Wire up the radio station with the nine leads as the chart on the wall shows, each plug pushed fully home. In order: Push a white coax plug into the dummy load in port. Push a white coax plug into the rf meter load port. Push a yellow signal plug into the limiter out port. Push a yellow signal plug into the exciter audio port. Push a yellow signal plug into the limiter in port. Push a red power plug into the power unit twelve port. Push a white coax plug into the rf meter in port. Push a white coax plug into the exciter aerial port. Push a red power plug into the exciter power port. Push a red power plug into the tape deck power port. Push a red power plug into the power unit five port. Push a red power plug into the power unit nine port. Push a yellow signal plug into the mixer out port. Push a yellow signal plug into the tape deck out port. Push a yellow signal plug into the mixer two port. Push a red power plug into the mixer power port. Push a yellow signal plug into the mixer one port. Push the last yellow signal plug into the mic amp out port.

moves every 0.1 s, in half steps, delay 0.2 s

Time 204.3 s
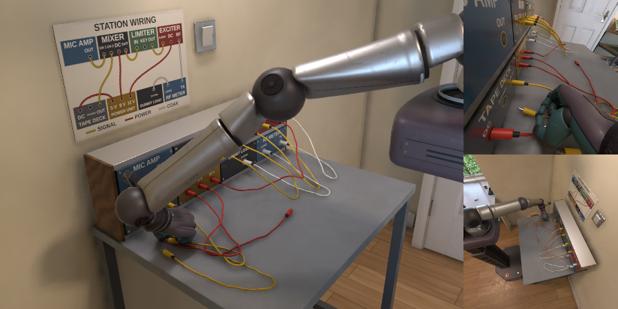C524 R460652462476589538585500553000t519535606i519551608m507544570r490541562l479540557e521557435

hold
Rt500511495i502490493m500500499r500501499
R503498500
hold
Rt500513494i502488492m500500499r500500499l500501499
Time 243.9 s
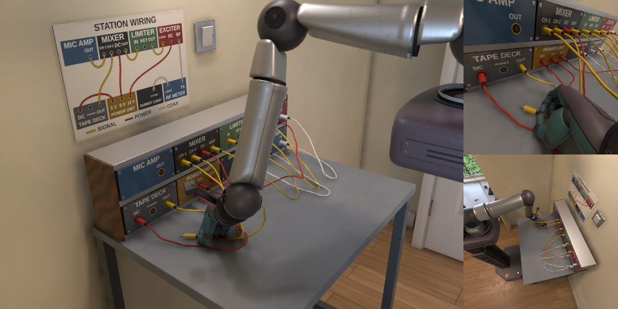C524 R477652458455589503506500600000t518536606i519554608m506543574r490540566l479539560e526529458

Rm500500497r500500497
Rl500501498
Rt500503499m500500498r500501498
Ri500497499m500500498l500501498
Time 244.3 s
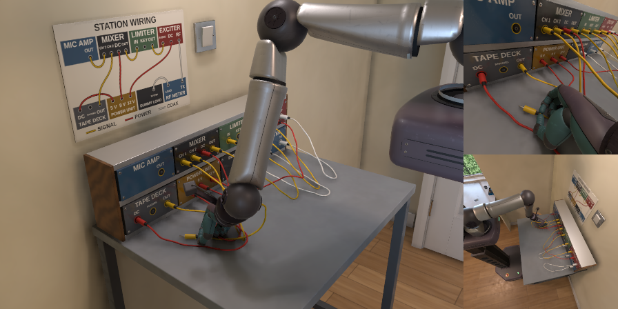C524 R477653458455589503506500600000t518537606i519553607m506544571r490540564l479539557e525529458

Rr500501498
hold
R501488498
R503468497
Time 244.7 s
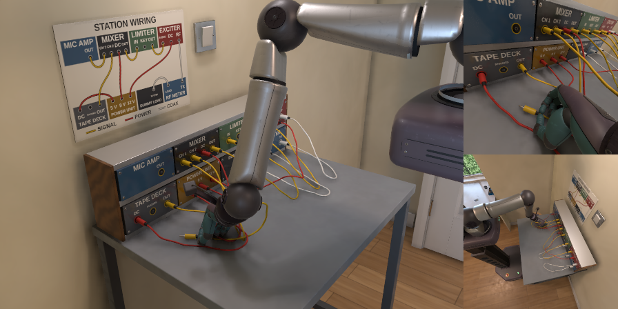C524 R477653458455589503506500600000t518537606i519553607m507544570r490541562l479540556e525529458

R500446484500502500500t500504498m500500499
R499432465500506500500t500505498i501496498
R498420456498516499500m500500498r500500499l500500499
R499406465498528496500t500506497i501495497r499500498
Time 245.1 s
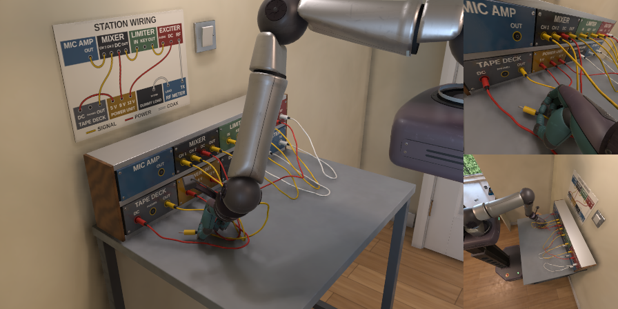C524 R477644455455589503507500600000t518537606i519553608m507544569r490541561l479540556e526523458

R499394483500538494500t500507497i501494497m500500498l500500498e511432499
R501390496498544493500i501493496
R498394506498548493500t501508496
R493406518497548492500t501509495i502492495
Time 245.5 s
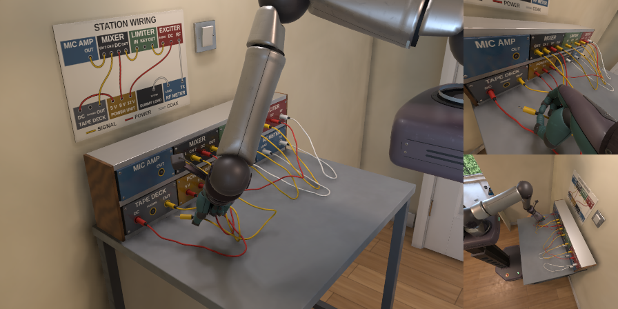C524 R477630452458590510525500597000t518537606i519553608m507544567r490541560l478540554e527513457

R484428537497548492500i502491495
R474452562495548493500t501510494l501500500
R465476575497544495500t501511494i500491494
R461496577497536495500i501490494
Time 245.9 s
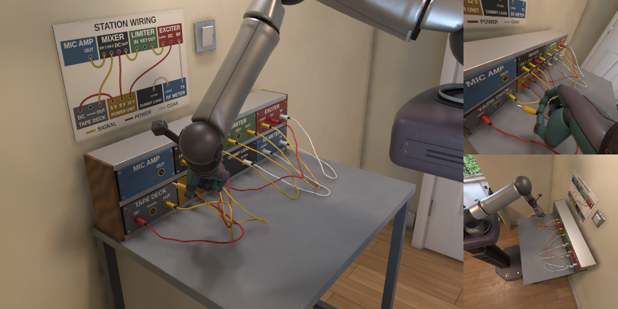C524 R474617459467592520553500585000t517538606i520552608m507544567r490541560l478540554e529507458

R463512565498526496500t502512493
R466520552i502489493m500501499r500501499l500501499
R473520535t502510494i502491494m500501498r500501498l500501498
R485514521m500501497
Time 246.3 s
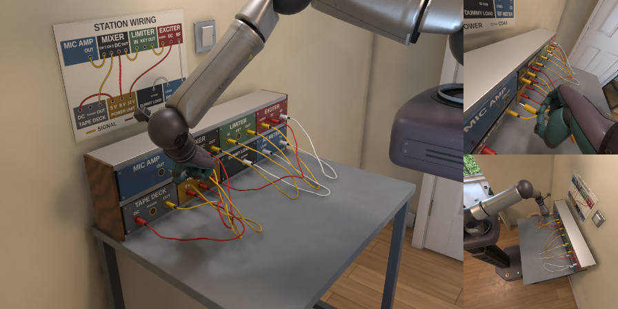C524 R468619470473593523565500576000t517538606i519552607m507544566r490541559l478541553e528514460

Rr500501498
Rr500501498l500500499
Rm500500499
hold
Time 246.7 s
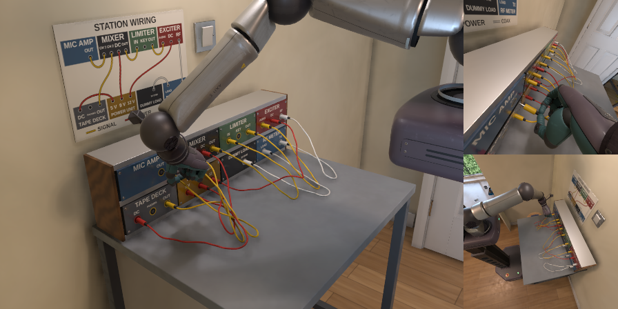C524 R466620472473593523565500576000t517538606i519552607m507545564r490542557l478541552e527516459

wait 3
R497498503491500492500
R495496506483498483500
R492498509483498483500
R495498509
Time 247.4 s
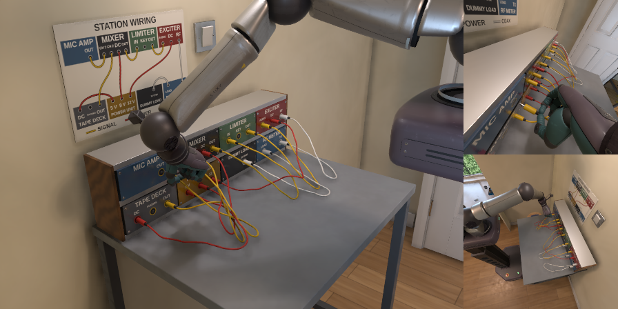C524 R466620472475594521565500576000t517538606i519552607m507545563r490543556l478541551e527517460

R495498506
R495498506
R494496508
R492496509
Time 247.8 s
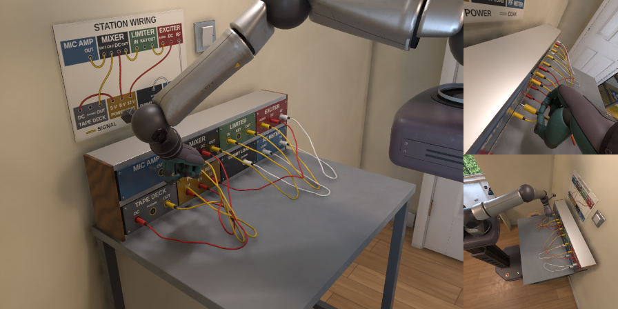C524 R464620473481597515564501577000t517538606i519552607m507545563r490543556l478541551e527519460

hold
hold
Rt502513493i502489493
Rt503515491i503487491
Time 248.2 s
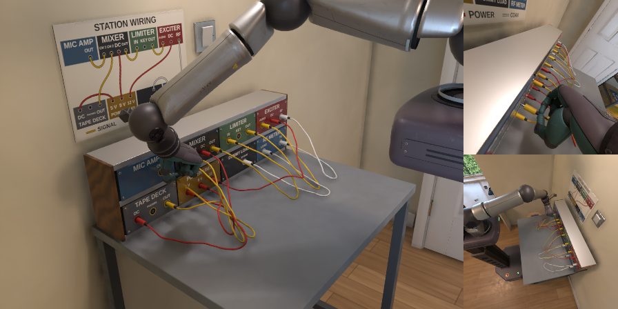C524 R463620474481597515564501577000t517538606i519552607m507545563r490543556l478541551e527519460

Rt503517490i503485490
Rt503519488i503484488
R498496506t504522484i505480484
R495496509t504523484
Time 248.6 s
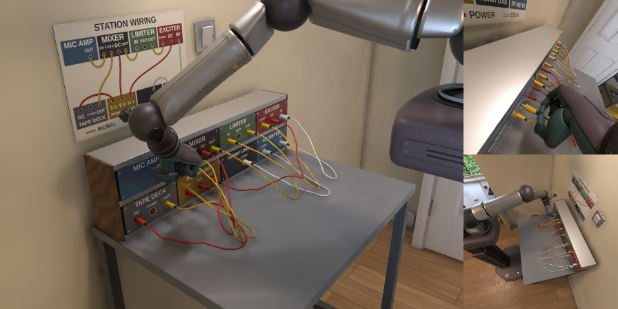C524 R463620474481597515564501577000t517538606i519552608m507545563r490543556l478541551e527519460

R491494513
R489494517
R488494514
R487494515
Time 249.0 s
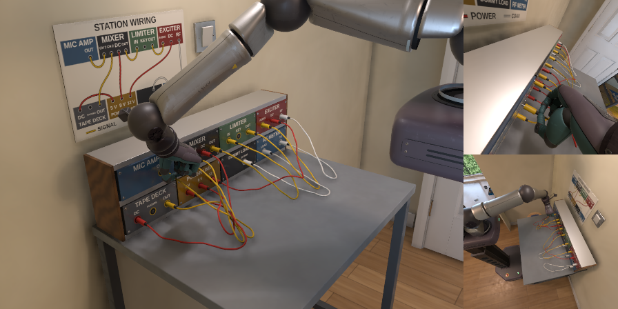C524 R463620474481597515564501577000t517539606i519552608m507545563r490543556l478541551e527520460

R484494518
R482494521
R483494520
hold
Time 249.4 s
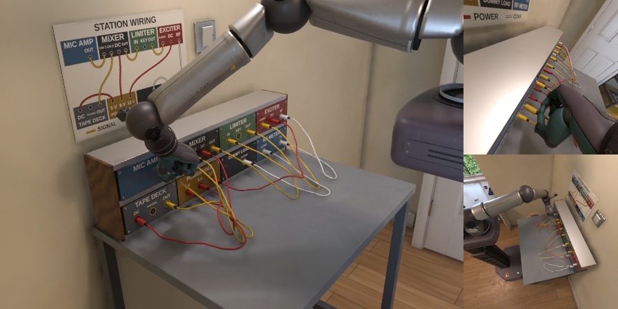C524 R461620475481597515564500577000t517539606i519552608m507545563r490543556l478541551e527521459

hold
hold
R494496508
R500498503t504517489i504485489m500500502r500500502l501500501
R502498501t502503496i501499496m500500504r500498506l501497503
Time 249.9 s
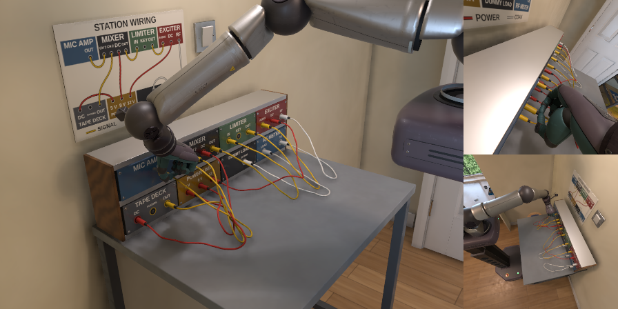C524 R461620475481597515564500577000t516539606i519552608m507545563r490543556l478541551e526521459

Rt501494500i499509500m500498508r500498505l501498505
Rt501492500i499510500m499499509r500498507
Rt501492502i498510502l500500503
Rt500496501i499504501m500500502r500500504
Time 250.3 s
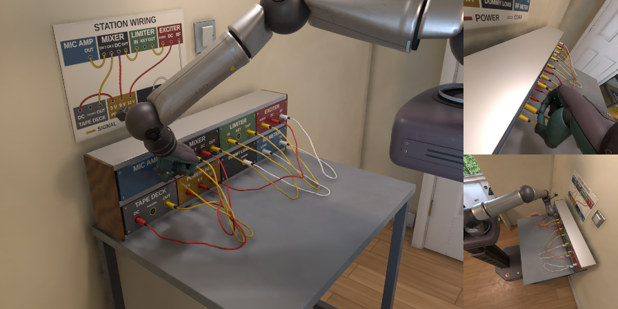C524 R461620476480597516564501577000t517537605i519557607m507543569r490541561l479539555e526521459

R504494498t500499500m500500501l500500502
R508480494i500499500m500500501
R516462487t500499500i500501500l501500502
R535446472t500499500i500501500
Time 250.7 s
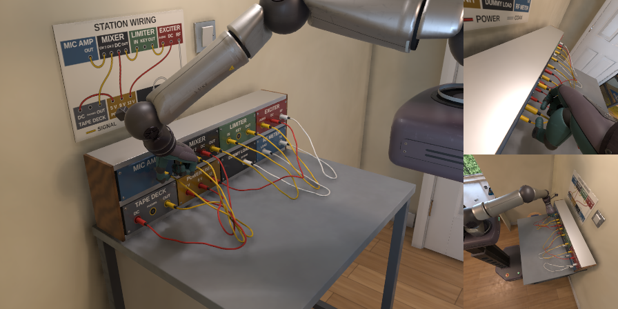C524 R461620475481597515564501577007t517531607i518563608m506543573r490540566l478539558e527520460

R556438456t500496500i500504500
R572434440t500496500
R581432433t499494500i499505500
R584432429t499495500i499505499
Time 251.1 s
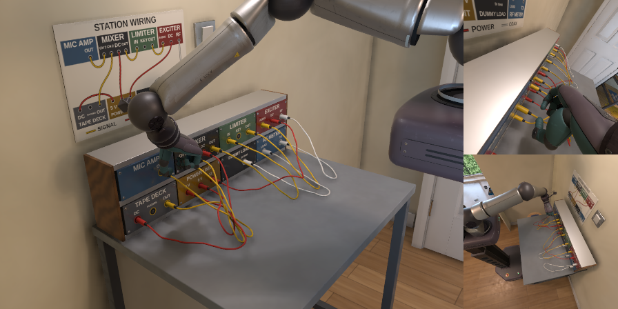C524 R466611470480597516564501577011t517529606i518565608m506543574r490540566l479539559e530509462

R584432429t499495500i499505499
R581436433t500495500i500505500
R574440437498500499500t500495500i500505500
R561452450
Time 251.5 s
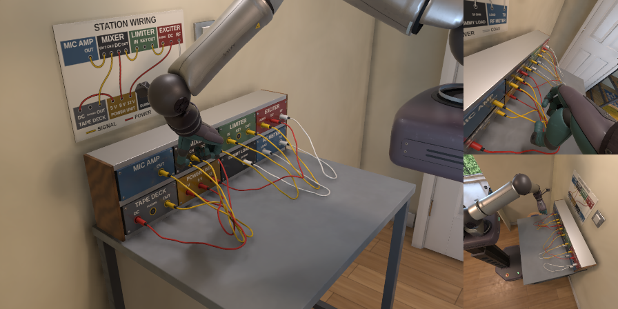C524 R481599458480597516564501577021t516522606i517572607m506543574r490540566l479539559e536496462

R547464464
R529478478
hold
hold
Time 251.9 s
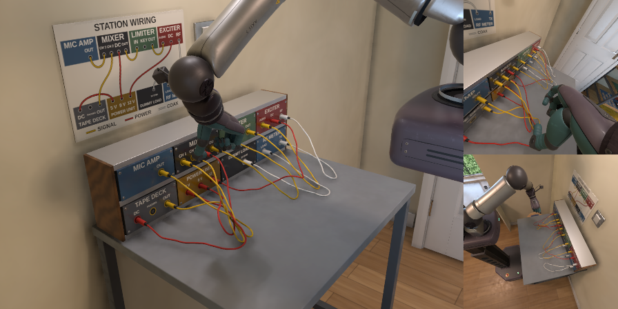C524 R489593451480597515564501577026t517519606i517576607m506543574r490540566l479539559e539489461

hold
hold
hold
hold
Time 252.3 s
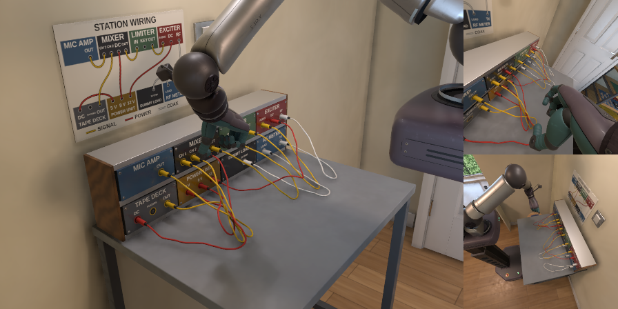C524 R490592450481597515564501577026t517519606i517576607m506543574r490540566l479539559e539489461

hold
hold
hold
hold
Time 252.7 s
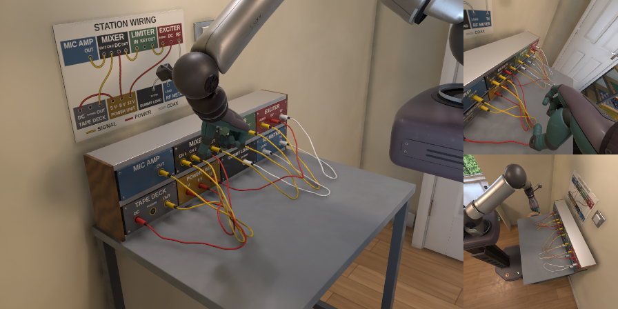C524 R490592450481597515564501577026t517519606i517576607m506543574r490540566l479539559e539489461

hold
hold
hold
hold
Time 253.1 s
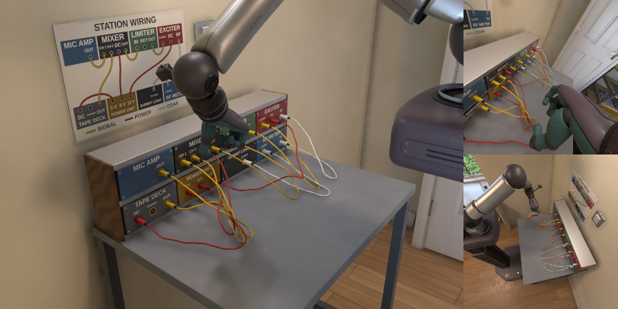C524 R490592450481597515564501577026t517519606i517576607m506543574r490540566l479539559e539489461

done
